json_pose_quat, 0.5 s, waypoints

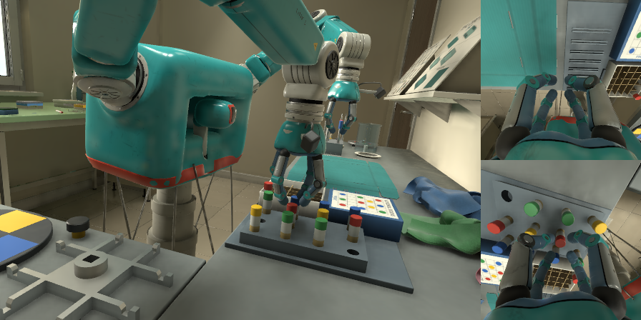R 389 -178 89, 0 0 -100, -92 38 0, 30, tips 0 -22 123, 22 0 124, 0 22 123, -22 0 123. L 395 193 177, -2 -1 -100, 81 -59 -1, 21, tips 0 17 123, 17 0 123, 0 -17 123, -17 0 123. Base. Camera 508 -655 250, -42 88 -22, 89 44 8
{"right": {"position": [0.389, -0.178, 0.089], "rotation": [0.002, 0.557, -0.831, -0.001], "gripper": 0.030, "thumb": [0.000, -0.022, 0.123], "index": [0.022, 0.000, 0.124], "middle": [0.000, 0.022, 0.123], "ring": [-0.022, 0.000, 0.123]}, "left": {"position": [0.395, 0.193, 0.177], "rotation": [0.001, -0.890, -0.455, 0.011], "gripper": 0.021, "thumb": [0.000, 0.017, 0.123], "index": [0.017, 0.000, 0.123], "middle": [0.000, -0.017, 0.123], "ring": [-0.017, 0.000, 0.123]}, "base": [0.000, 0.000, 0.000]}

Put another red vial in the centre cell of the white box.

{"right": {"position": [0.389, -0.175, 0.071], "rotation": [0.002, 0.557, -0.831, 0.000], "gripper": 0.013, "thumb": [0.000, -0.013, 0.123], "index": [0.013, 0.000, 0.123], "middle": [0.000, 0.013, 0.123], "ring": [-0.014, 0.000, 0.123]}, "left": {"index": [0.018, 0.000, 0.123]}}
